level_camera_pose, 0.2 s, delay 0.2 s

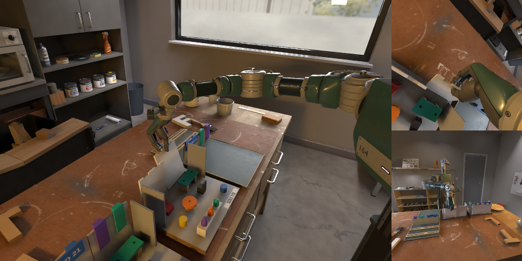R -107 494 743, 34 93 -12, -84 36 41, 1, tips 15 37 124, 24 54 125, 6 53 125, -9 38 59, -21 39 53. Base. Camera 656, 1 49 87, 100 -2 0
R473623436534593488416536541001t500500500i500500500m500500500r500500500l500500500 B500500500

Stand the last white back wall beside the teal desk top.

R476623434525596489414527543000t501515495i499494498m499492496
